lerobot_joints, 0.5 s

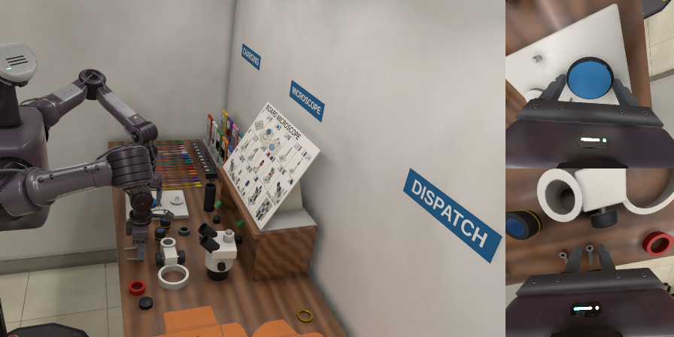R joints 112 17 -125 113 -56 8 11, 396 -57 34, 1 0 -100, -14 -99 0, 32. L joints 112 51 -128 110 -66 5 -153, 443 256 37, 0 1 -100, -87 49 0, 91. Torso joints 652. Base. Camera 290 -1206 942, 33 83 -45, 94 -31 11
{"right_j1.pos": 112.0, "right_j2.pos": 17.0, "right_j3.pos": -124.9, "right_j4.pos": 113.3, "right_j5.pos": -56.4, "right_j6.pos": 8.4, "right_j7.pos": 10.6, "right_grip.pos": 29, "left_j1.pos": 111.9, "left_j2.pos": 50.9, "left_j3.pos": -128.2, "left_j4.pos": 110.4, "left_j5.pos": -66.1, "left_j6.pos": 5.4, "left_j7.pos": -153.0, "left_grip.pos": 83, "t1.pos": 651.8, "forward.pos": 0.0, "left.pos": 0.0, "turn_left.pos": 0.0}

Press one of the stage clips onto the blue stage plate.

{"right_j1.pos": 109.6, "right_j2.pos": 16.2, "right_j3.pos": -126.1, "right_j4.pos": 111.9, "right_j5.pos": -55.4, "right_j6.pos": 6.4, "right_j7.pos": 10.0, "right_grip.pos": 0, "left_j1.pos": 111.9, "left_j2.pos": 51.0, "left_j3.pos": -128.2, "left_j4.pos": 110.5, "left_j5.pos": -65.9, "left_j6.pos": 5.2, "left_j7.pos": -153.0, "left_grip.pos": 83, "t1.pos": 651.8, "forward.pos": -0.2, "left.pos": -0.1, "turn_left.pos": 0.0}
